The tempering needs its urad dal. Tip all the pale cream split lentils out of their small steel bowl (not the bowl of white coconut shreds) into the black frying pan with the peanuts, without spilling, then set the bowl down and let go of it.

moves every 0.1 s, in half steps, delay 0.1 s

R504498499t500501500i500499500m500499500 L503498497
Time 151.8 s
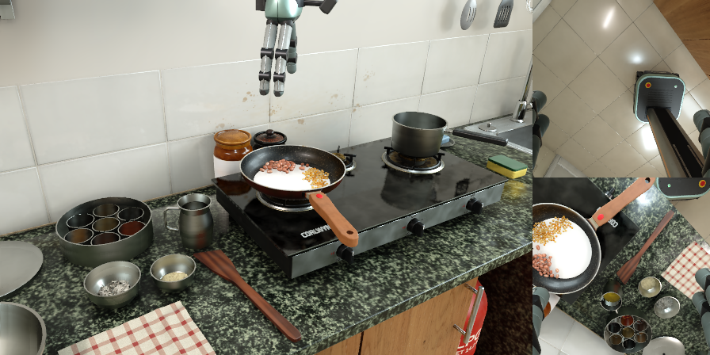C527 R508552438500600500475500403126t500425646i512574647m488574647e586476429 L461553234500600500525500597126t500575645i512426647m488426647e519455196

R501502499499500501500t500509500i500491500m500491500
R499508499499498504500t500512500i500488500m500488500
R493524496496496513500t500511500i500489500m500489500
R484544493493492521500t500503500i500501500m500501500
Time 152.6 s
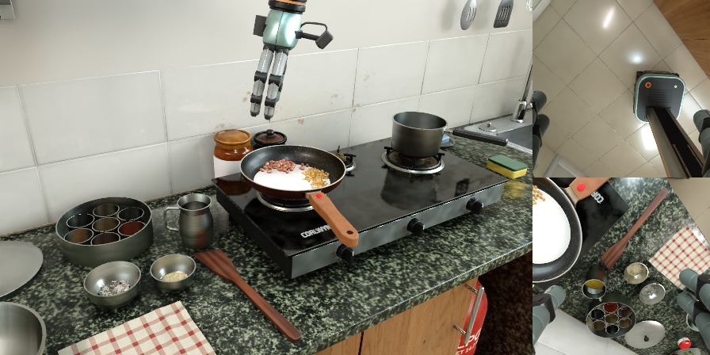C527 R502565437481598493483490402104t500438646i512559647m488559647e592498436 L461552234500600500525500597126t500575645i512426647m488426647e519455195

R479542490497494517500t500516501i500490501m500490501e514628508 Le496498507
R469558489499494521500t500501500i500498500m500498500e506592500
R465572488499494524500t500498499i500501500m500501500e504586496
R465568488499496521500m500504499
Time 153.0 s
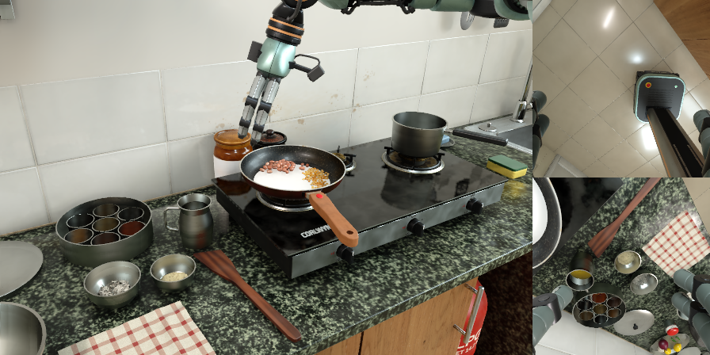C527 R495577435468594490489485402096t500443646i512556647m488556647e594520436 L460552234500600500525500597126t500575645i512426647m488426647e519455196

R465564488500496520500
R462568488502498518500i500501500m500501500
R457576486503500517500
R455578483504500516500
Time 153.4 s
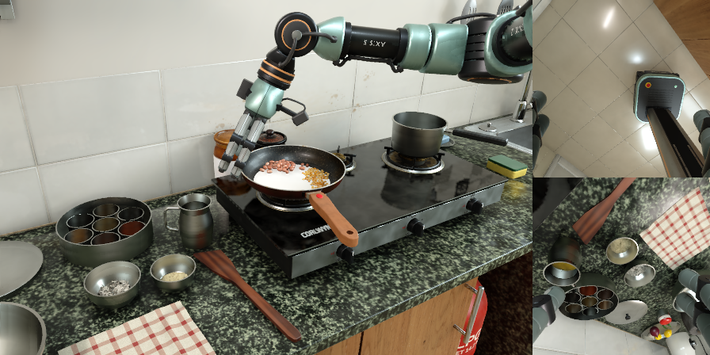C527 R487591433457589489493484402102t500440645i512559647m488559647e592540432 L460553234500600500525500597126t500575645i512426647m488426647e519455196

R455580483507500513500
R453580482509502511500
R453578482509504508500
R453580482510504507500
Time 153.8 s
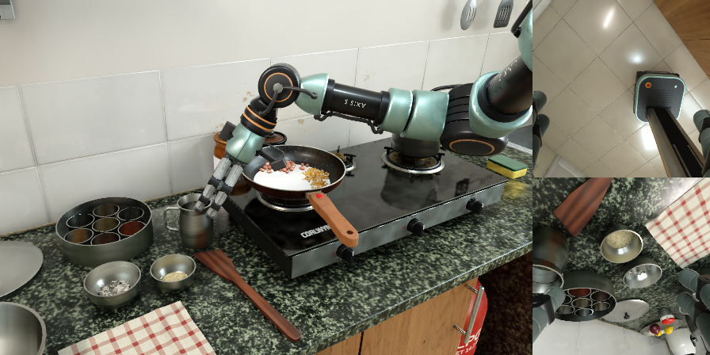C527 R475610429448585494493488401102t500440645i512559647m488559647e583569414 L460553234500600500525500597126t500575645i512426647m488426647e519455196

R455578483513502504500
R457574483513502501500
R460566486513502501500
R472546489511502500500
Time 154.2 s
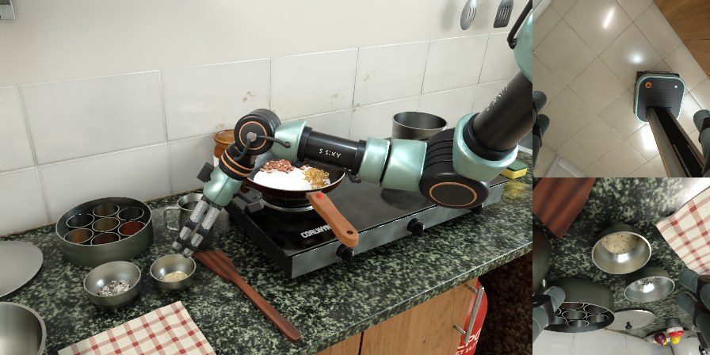C527 R465627426447585501492497400102t500440645i512559647m488559647e572580400 L460553234500600500525500597126t500575645i512426647m488426647e519455196

R487524493
R497508497503500500500
L506498500
R503498500
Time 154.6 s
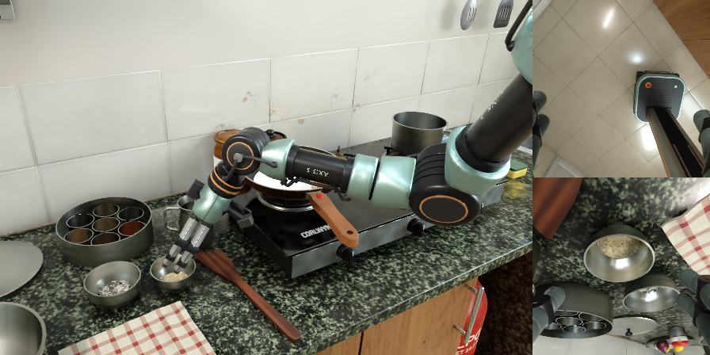C527 R463630425447585504492500400102t500440645i512559647m488559647e570582396 L460553234500600500525500597126t500575645i512426647m488426647e519455195

hold
hold
hold
hold
R504496501
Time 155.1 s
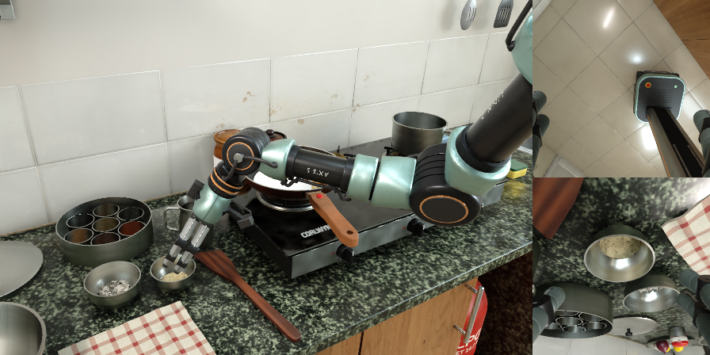C527 R463630425447585504492500400102t500440645i512559647m488559647e570582396 L460553234500600500525500597126t500575645i512426647m488426647e519455195

hold
hold
hold
R496508499
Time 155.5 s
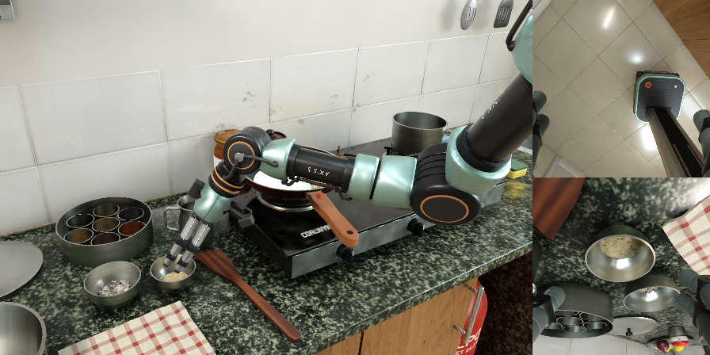C527 R463630425447585504492500400102t500440645i512559647m488559647e570581397 L461553234500600500525500597126t500575645i512426647m488426647e519455195

R490520499
R482534499
R476544499
R482548499
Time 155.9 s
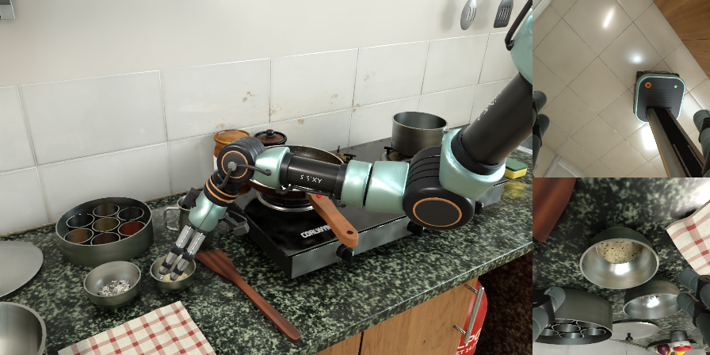C527 R459637425447585504492500400102t500440645i512559647m488559647e564582393 L461553234500600500525500597126t500575645i512426647m488426647e519455196

R494548500
R503540500
R504528499t500505500i500497500m500496500
R503516500t500506500i500496500
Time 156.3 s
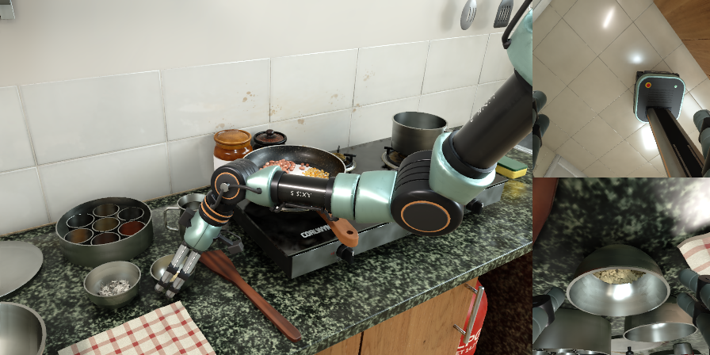C527 R459646425447585504492500400101t500441645i512559647m488558647e562583391 L460553234500600500525500597126t500575645i512426647m488426647e519455195

R503508500i500496500m500496500
R500502500i500496500m500495500
Ri500496500
Rt500501500i500496500m500495500
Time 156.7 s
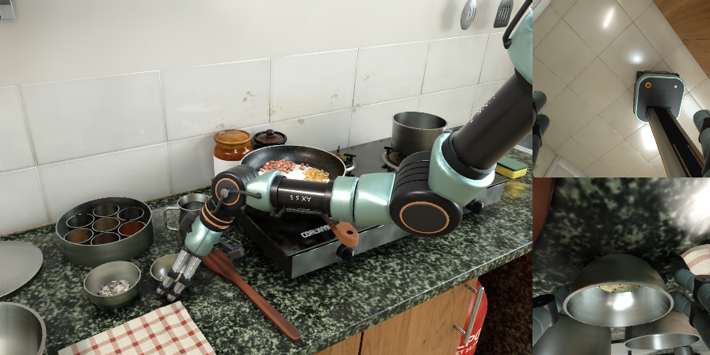C527 R458648425447585504492500400091t500445645i512554647m488553647e561583391 L460553234500600500525500597126t500575645i512426647m488426647e519455195

Rt500502500i500496500m500495500
Rt500503500i500496500m500495500
Rt500504500i500496500m500495500
Rt500504500i500495500m500495500
R503498500t500504500i500495500m500495500
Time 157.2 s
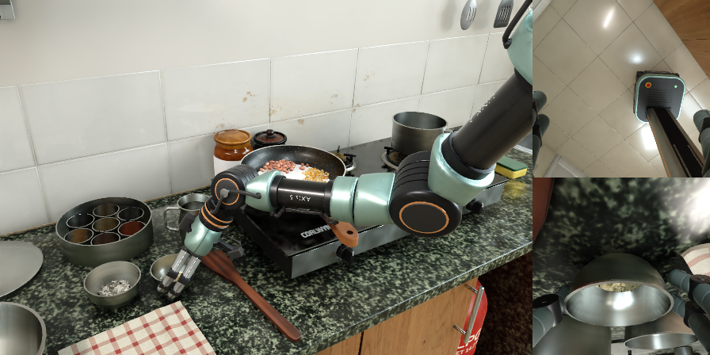C527 R458647425447585504492500400082t500449645i512549647m488547647e561583391 L461553234500600500525500597126t500575645i512426647m488426647e519455195

Rt500499500i500495500m500495500
Ri500495500m500501500
Ri500495500m500501500
Ri500495500m500501500
R503496500t500505501i500498500m500498500
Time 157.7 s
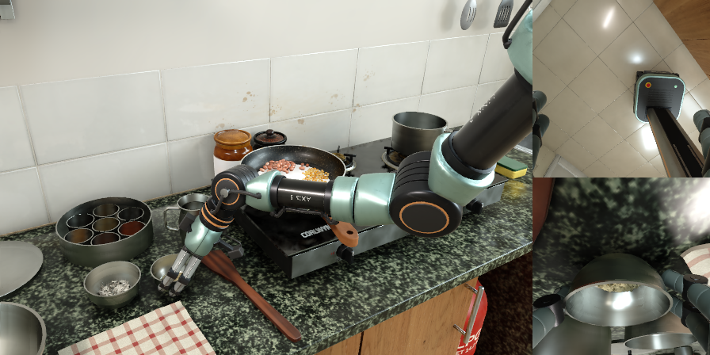C527 R458647425447585504492500400079t500448645i512543647m488546647e561583391 L460553234500600500525500597126t500575645i512426647m488426647e519455195

R503492500t500511501i500496500m500494500
R501482499t500516499i500492499m500490499
R500458500t500514499i500489499m500490499
R501436501t500514499i500488499m500489499
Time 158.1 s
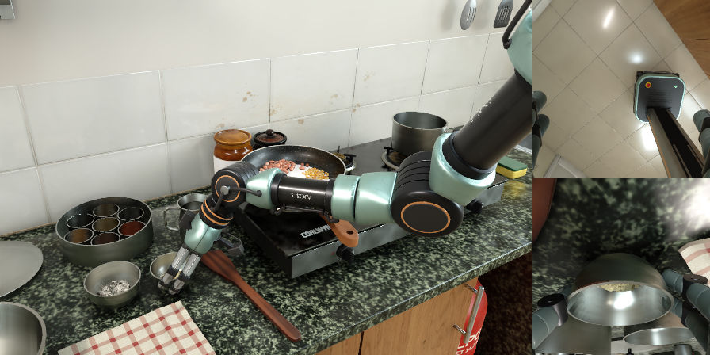C527 R458645425447585504492500400076t500452646i512543647m488545647e562583391 L460553234500600500525500597126t500575645i512426647m488426647e519455195

R503428500
R503432497
R503450500
R501470501
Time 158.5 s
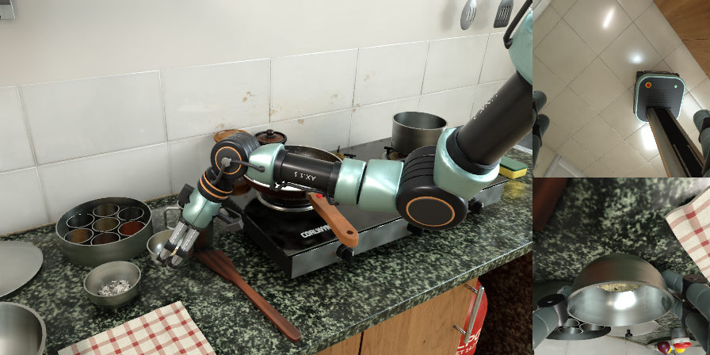C527 R459630425447585504492500400075t500452645i512543647m488545646e564581395 L461553234500600500525500597126t500575645i512426647m488426647e519455195

R500488500
hold
hold
hold
R507492501500502500500
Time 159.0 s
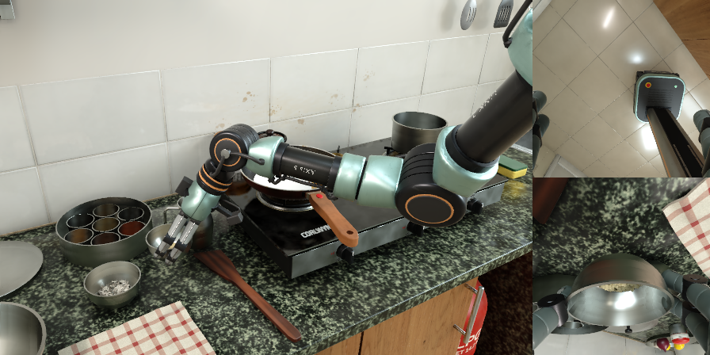C527 R458629425447585504492500400075t500452645i512543647m488545646e564581395 L460553234500600500525500597126t500575645i512426647m488426647e519455195

R513482504500504500500
R523462511500510500500
R536442521500518500500
R547426529500524500500
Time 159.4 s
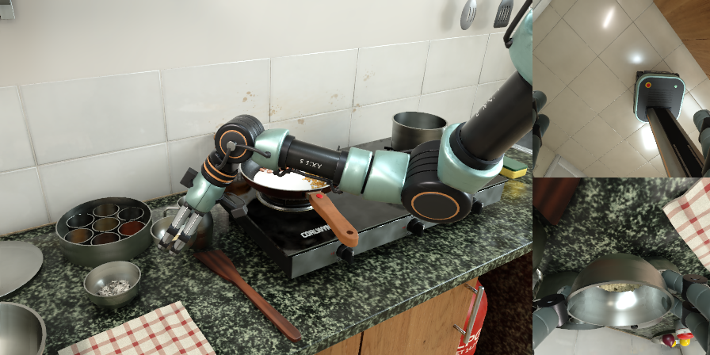C527 R461623427447585507486500401075t500452645i512543647m488545646e567581397 L460553234500600500525500597126t500575645i512426647m488426647e519455195

R555418535500528500500
R558420538500532500500
R561428541500532500500
R560450539499532499500
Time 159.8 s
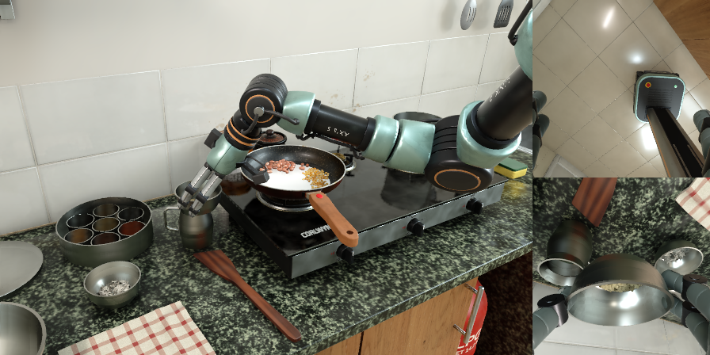C527 R473607435450585519465500406075t500452645i512543647m488545646e578574408 L461553234500600500525500597126t500575645i512426647m488426647e519455195

R557468539497534497500
R551482536493536496500
R543488534487536493500
R537490528483532494500
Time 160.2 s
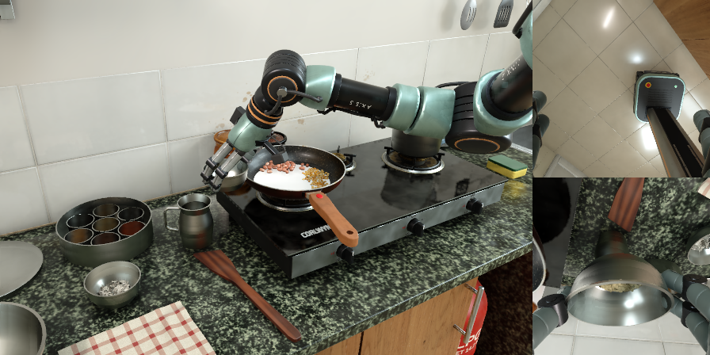C527 R485601444460587527440497420075t500452645i512543647m488545646e587562420 L461553234500600500525500597126t500575645i512426647m488426647e519455196

R534490528482532493500
R534490528480532494500
R531488528480534494500
R531488528480532497500
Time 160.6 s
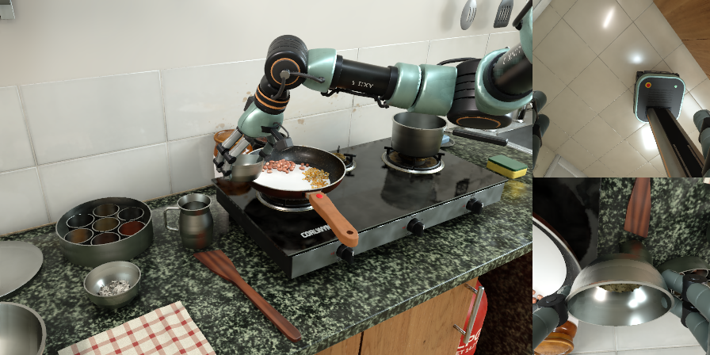C527 R492599450468592523424490435075t500452645i512543647m488545646e589556424 L460553234500600500525500597126t500575645i512426647m488426647e519455196

R531488531480532497500
R533488532480532500500
R533488532480532500500
R534490534479532502500
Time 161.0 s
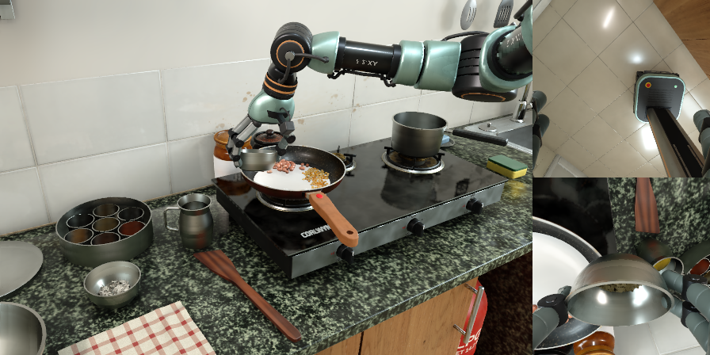C527 R498597456474595516411483458075t500452645i512543647m488545646e591546429 L460553234500600500525500597126t500575645i512426647m488426647e519455196

R531490534480532503500
R533492535480532506500
R531494534480530506500
R528496531479528507500
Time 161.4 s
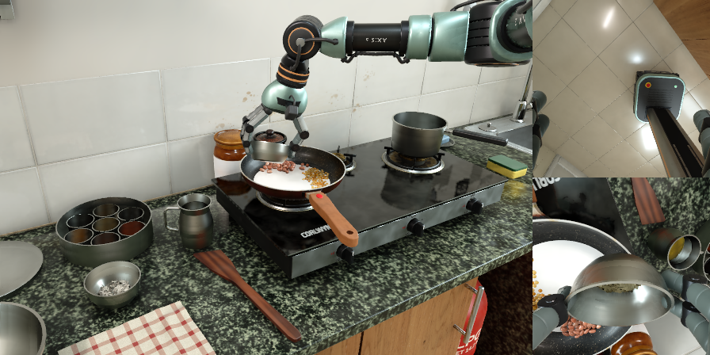C527 R505596465474596506404475486075t500452645i512543647m488545646e595531434 L461553234500600500525500597126t500575645i512426647m488426647e519455196

R523496525476528510500
R514498520475524511500
R507500516472522514500
R504502510472520517500
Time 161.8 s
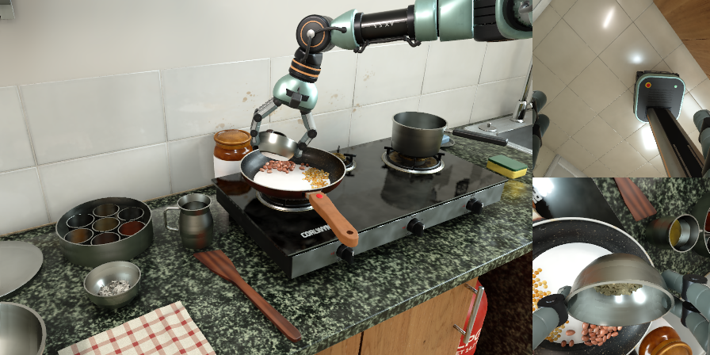C527 R508597470466594493406467510075t500452645i512543647m488545646e595525435 L461553234500600500525500597126t500575645i512426647m488426647e519455196

R503502508475518517500
R504504510475518517500
R506504508473520519500
R506504508475520520500
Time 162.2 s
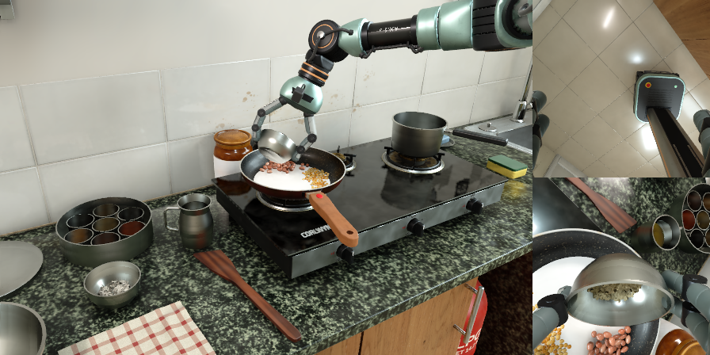C527 R508598472452586481414459530075t500452645i512543647m488545646e596528435 L461553234500600500525500597126t500575645i512426647m488426647e519455196

R507506510475520523500
R509506508476518521500
R509506508478518523500
R509508508479518524500
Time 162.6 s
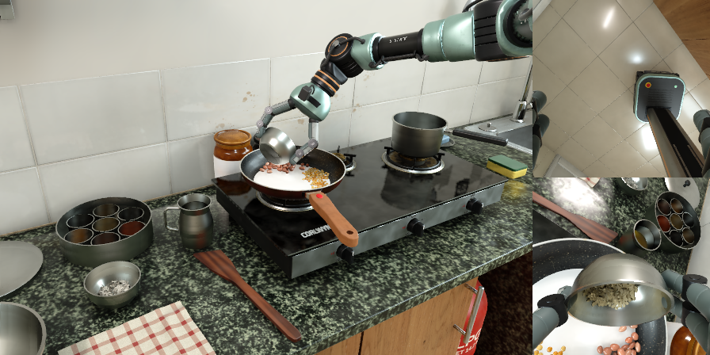C527 R508599474438575475425454547075t500452645i512543647m488545646e597531434 L461553234500600500525500597126t500575645i512426647m488426647e519455196

R511508508479520524500
R513506507479520524500
R513504507480518526500
R514502506480518528500
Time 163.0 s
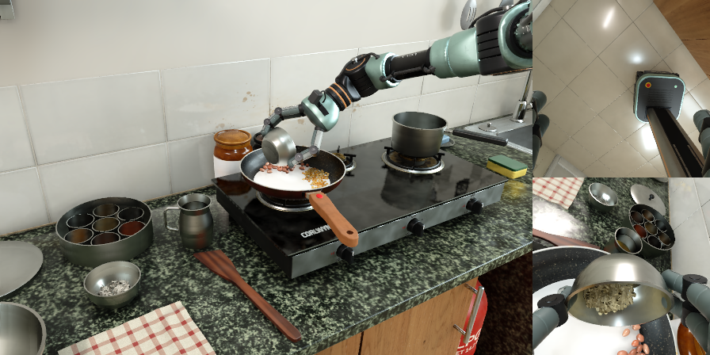C527 R510601477421555474444450566075t500452645i512543647m488545646e599538431 L461553234500600500525500597126t500575645i512426647m488426647e519455196

R513498504482520527500
R513498504483520528500
R514496503485518530500
R514494503485518530500
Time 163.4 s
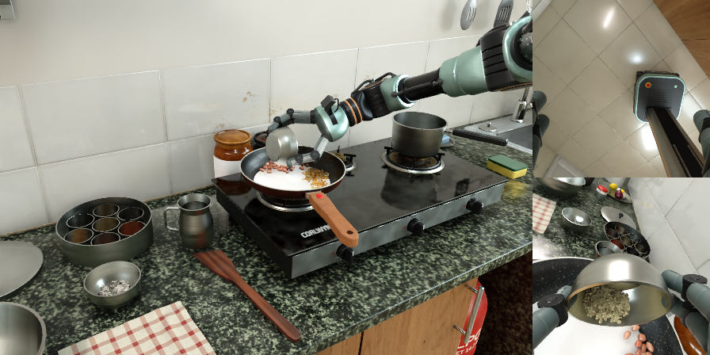C527 R512601478409537480462450578075t500452645i512543647m488545646e601542429 L461553234500600500525500597126t500575645i512426647m488426647e519455196

R514494503485520530500
R516494501487520530500
R517494500489518531500
R516494498490516530500
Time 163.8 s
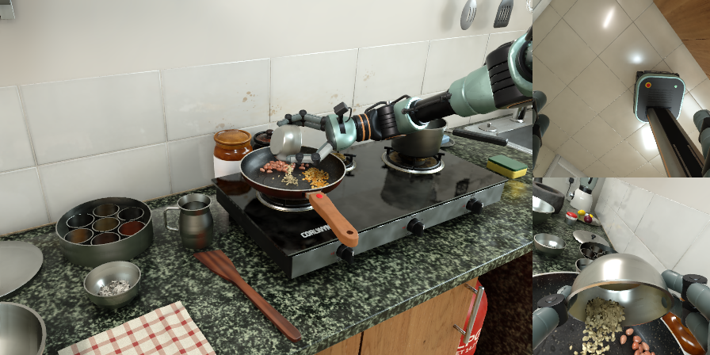C527 R515599480401511492487453588075t500452645i512543647m488545646e604549425 L461553234500600500525500597126t500575645i512426647m488426647e519455196

R510492499493516524500
R508492497494510517500
R504496496497504509500
R501496499499502504500
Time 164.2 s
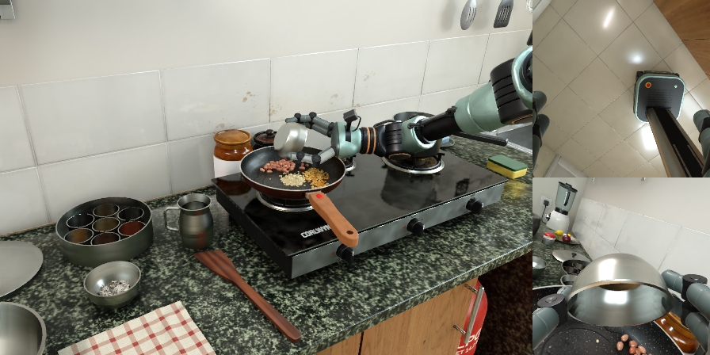C527 R517598480400499499500456590075t500452645i512543647m488545646e605552423 L461553234500600500525500597126t500575645i512426647m488426647e519455196

hold
hold
hold
hold
